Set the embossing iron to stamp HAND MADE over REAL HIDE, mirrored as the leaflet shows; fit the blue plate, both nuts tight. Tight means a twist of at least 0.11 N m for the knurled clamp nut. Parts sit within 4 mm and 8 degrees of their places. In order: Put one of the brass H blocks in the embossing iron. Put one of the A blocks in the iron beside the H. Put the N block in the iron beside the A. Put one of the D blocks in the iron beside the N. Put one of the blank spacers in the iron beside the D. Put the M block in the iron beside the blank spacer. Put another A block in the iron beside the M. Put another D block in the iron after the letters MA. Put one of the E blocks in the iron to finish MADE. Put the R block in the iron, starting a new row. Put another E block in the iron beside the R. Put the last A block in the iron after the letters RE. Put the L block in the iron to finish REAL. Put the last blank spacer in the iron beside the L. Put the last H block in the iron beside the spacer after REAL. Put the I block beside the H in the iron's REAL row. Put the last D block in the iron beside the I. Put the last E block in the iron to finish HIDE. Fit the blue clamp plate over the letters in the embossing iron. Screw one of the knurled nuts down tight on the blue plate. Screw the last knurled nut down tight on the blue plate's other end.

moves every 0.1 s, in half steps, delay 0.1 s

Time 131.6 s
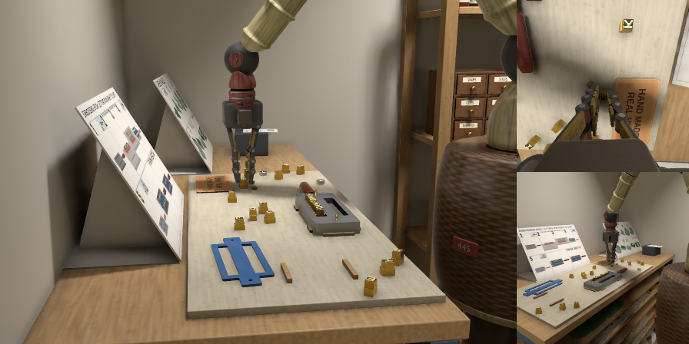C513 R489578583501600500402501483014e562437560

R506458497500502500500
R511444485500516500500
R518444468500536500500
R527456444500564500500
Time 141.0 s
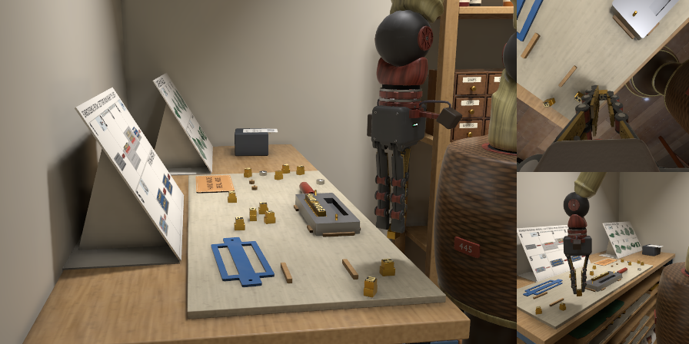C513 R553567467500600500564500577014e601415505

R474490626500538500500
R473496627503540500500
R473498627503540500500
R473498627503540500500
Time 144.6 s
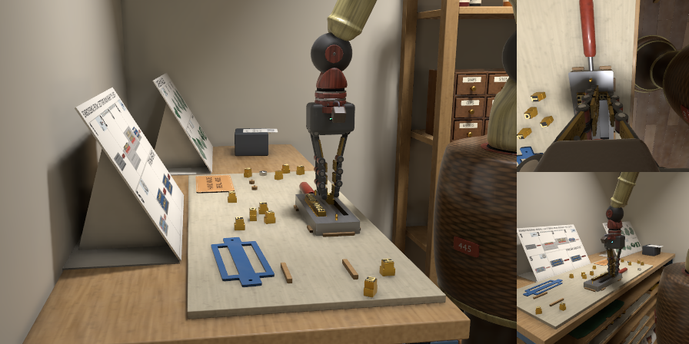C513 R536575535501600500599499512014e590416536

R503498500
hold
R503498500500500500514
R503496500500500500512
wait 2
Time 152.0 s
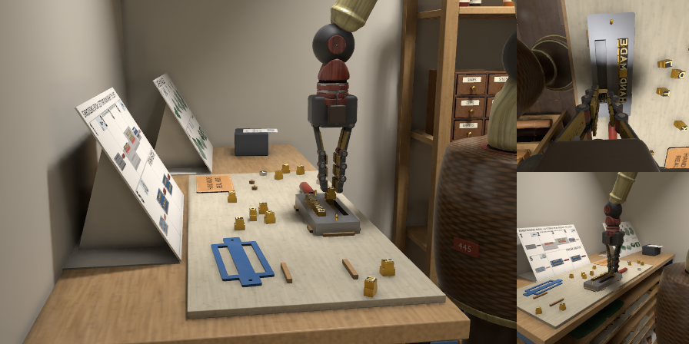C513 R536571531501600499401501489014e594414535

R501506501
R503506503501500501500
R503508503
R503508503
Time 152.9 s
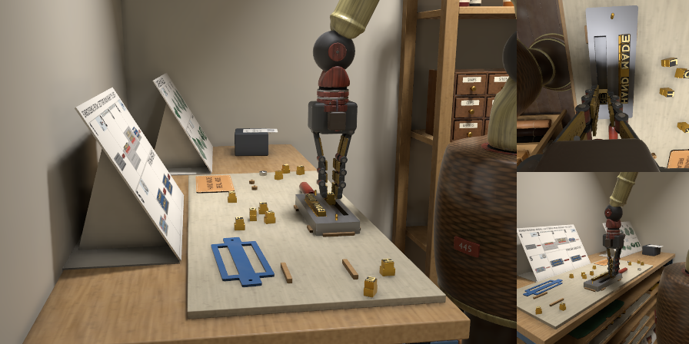C513 R536574532500600500401500489014e592416535

hold
hold
R503498500500500500514
R503498500500500500512
hold
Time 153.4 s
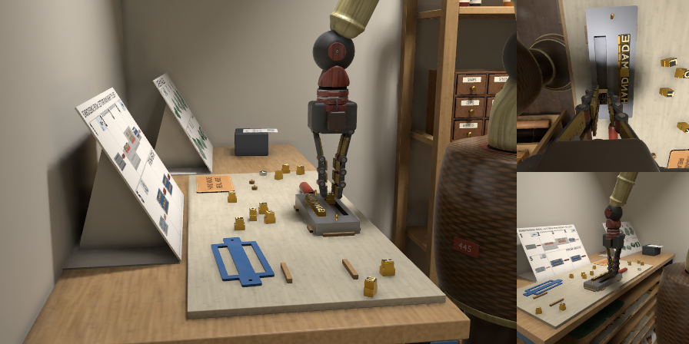C513 R536574532500600500401500489014e592416535

hold
hold
hold
R500490508500506500500
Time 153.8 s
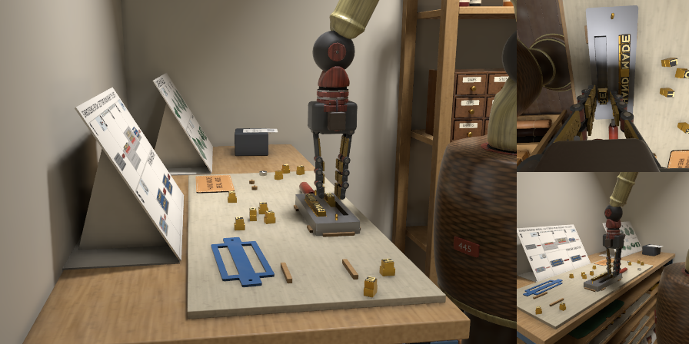C513 R536574532500600500401500489026e592416535

R497476524500520500500
R492466550500544500500
R488470581500572500500
R483480604500592500500
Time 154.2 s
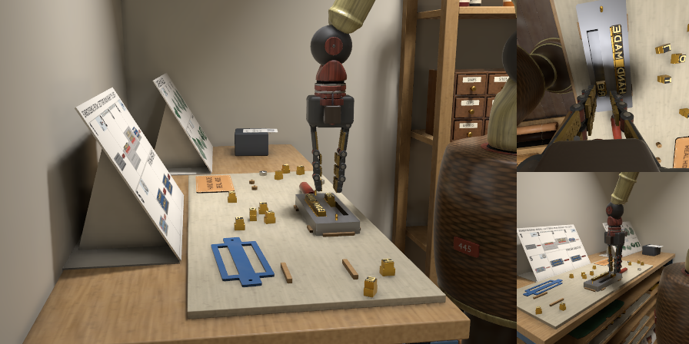C513 R535570537500600500400500504026e594415537

R481490613500600500500
R479494614500602500500
R484498613501602499500
R482496611503602500500
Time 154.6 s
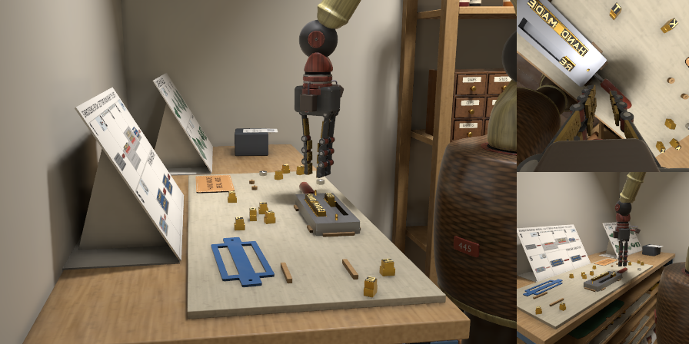C513 R530568559500600498426501567026e592415547

R482496611503602500500
R481496613503602500500
R481496613501602499500
R482496611501602499500
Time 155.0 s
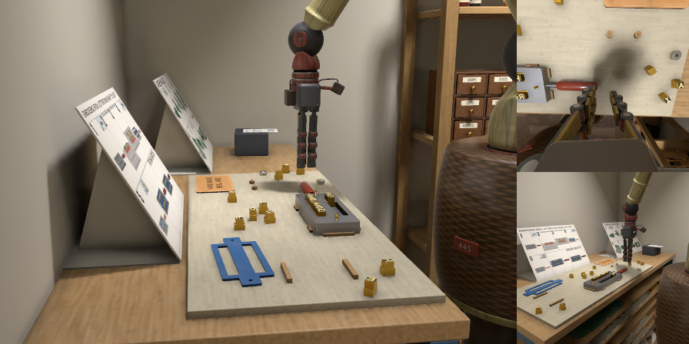C513 R526568583500600499491501600026e588419558

R482496611503602500500
R482498611503600500500
R482504611503600500500
R483510601503592500500
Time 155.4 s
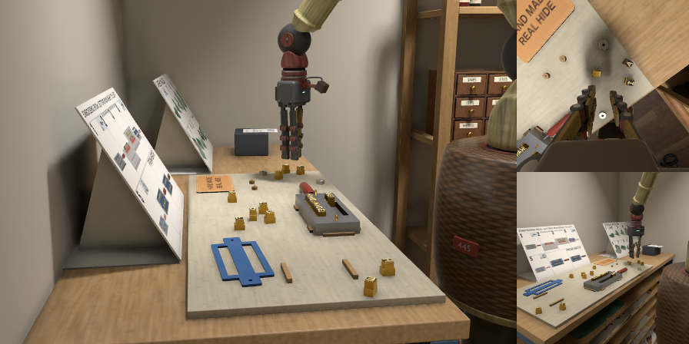C513 R521568606500600498560501580026e584424570

R490522573503568500500
R496524543503540500500
R499514516
R500500503501504501500
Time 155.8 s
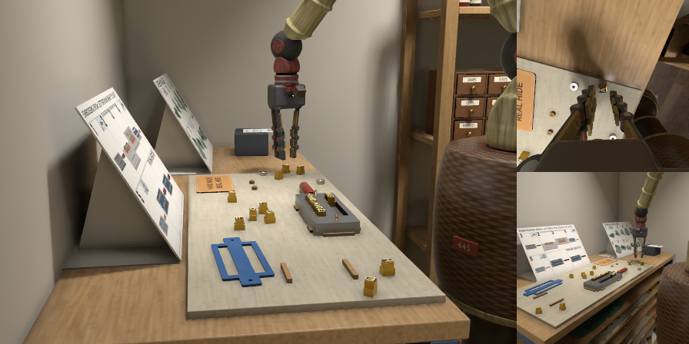C513 R518572623501600499592500540026e580430579

hold
hold
R501512499
R500526497501500501500
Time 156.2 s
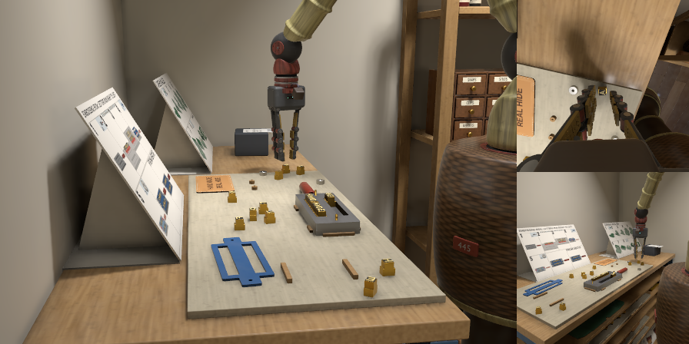C513 R517572623501600499592500538026e579431579

R501528496
R503516497501502501485
R504506498
R503500500500500500500
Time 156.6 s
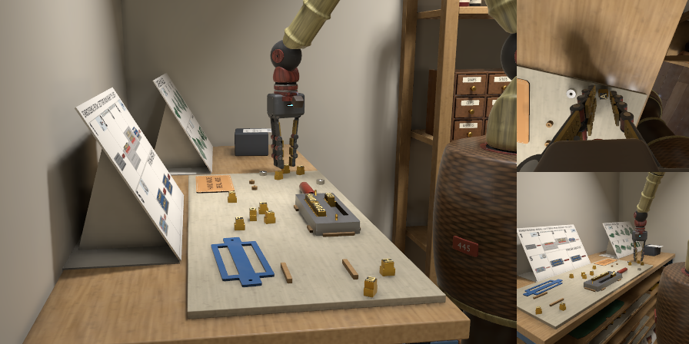C513 R517578623500600500593500537026e577433580

R503496500
hold
hold
hold
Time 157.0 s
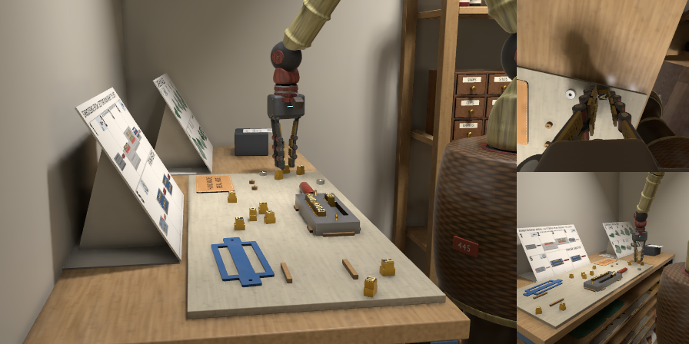C513 R517578623500600500593500537018e577434581

hold
R501494499
R501478499500500500495
R503458497
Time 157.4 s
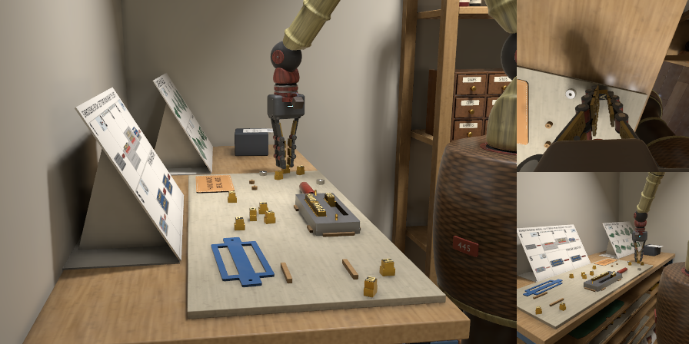C513 R517578623500600500593500537014e577434580

R506444481
R512442457500504500500
R517456423500506500500
R520474396500508500500
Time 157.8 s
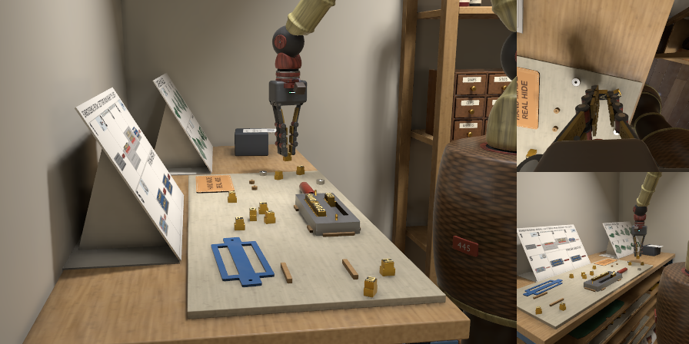C513 R518567617500600501593500536014e582427576

R523490383499508499500
R523494383497510500500
R522496384497510500500
R523498383497510500500
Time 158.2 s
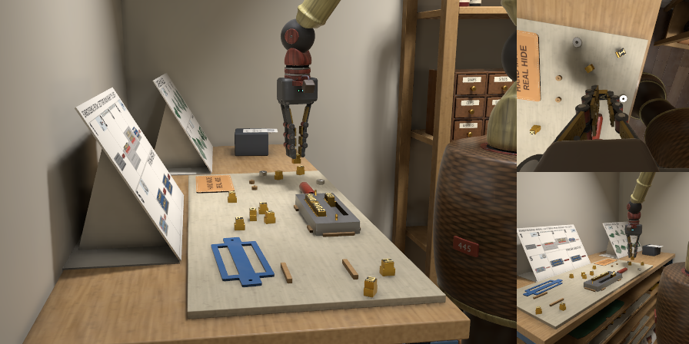C513 R523566593500600501595500530014e587420563

R523498383497510500500
R523498383497510500500
R525496381497508500500
R525496381497508500500
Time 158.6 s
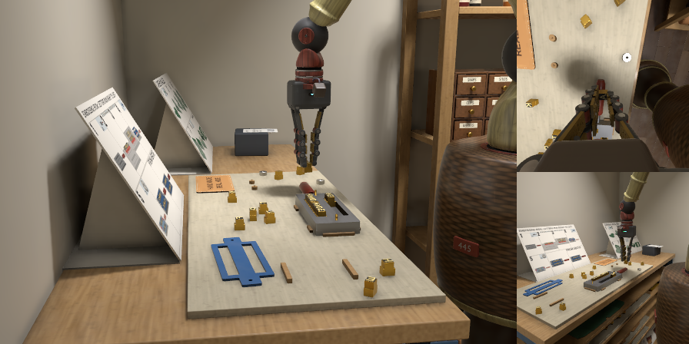C513 R528566568500600501597500523014e592416551

R522496382497510500500
R522498382497510500500
R522500382497510500500
R522504387496508499500
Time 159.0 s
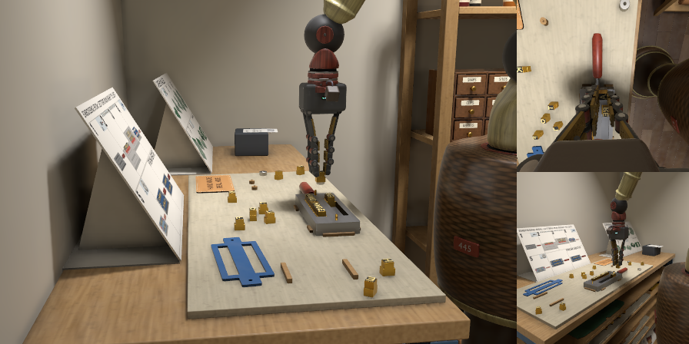C513 R533566544500600501599500516014e596413541

R518508413496506499500
R513510444497506500500
R506506476
R501500493
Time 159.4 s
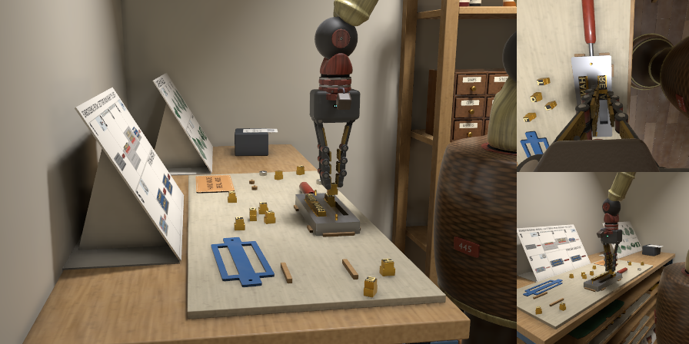C513 R537568528500600501599500512014e597413533

hold
hold
hold
R501498501
R501502501500498500500
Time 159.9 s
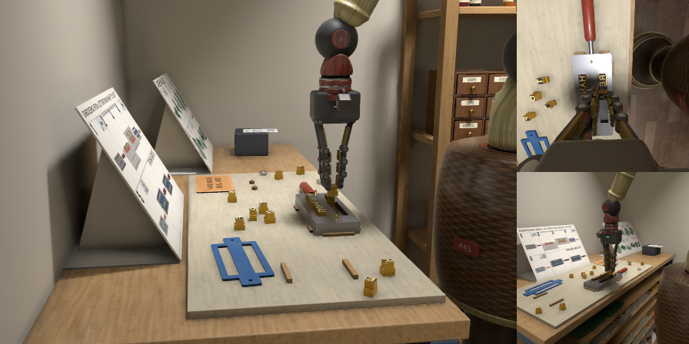C513 R537568528500600500599500512014e597413533

R501506501499498499500
R501508501
R501506501
R503506503
